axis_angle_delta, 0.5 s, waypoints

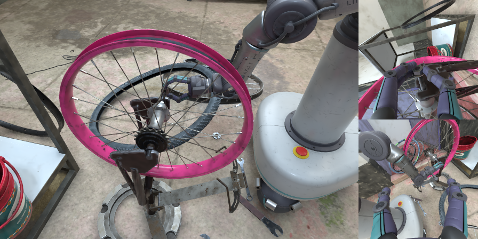R 301 -89 674, 18 87 -47, 93 -31 -22, 83, tips 0 -50 96, 8 49 97, -8 49 97. L 469 114 471, 98 16 -10, -15 31 -94, 10, tips 0 12 96, 8 -8 96, -8 -11 97. Camera 360 595 877, 11 -68 -73, -99 -15 -1

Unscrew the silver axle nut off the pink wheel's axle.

left position: -11.1 -1.6 -3.3; rotation: -0.92 0.37 0.12 32.2; gripper: 0.0; thumb: 0.0 -0.4 -0.1; index: 0.0 0.0 0.0; middle: 0.0 0.5 -0.1
